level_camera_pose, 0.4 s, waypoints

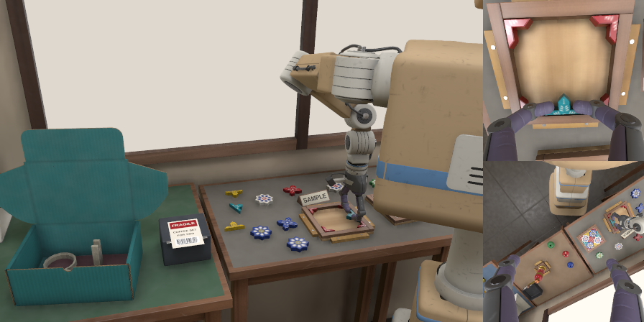R 661 221 1064, 0 100 0, -93 0 37, 126, tips 0 -74 146, 0 74 147. L 325 716 1142, 0 100 0, -25 0 97, 24, tips 0 21 130, 0 -20 131. Base. Camera 732, 0 43 90, 100 -1 0
R665555516500600500407500537126t500500500i500500500 L581679536500600500475500597024t500500500i500500500 B500500500

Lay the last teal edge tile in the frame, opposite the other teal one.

L577673536500600500475500597025i500500499 B500500499
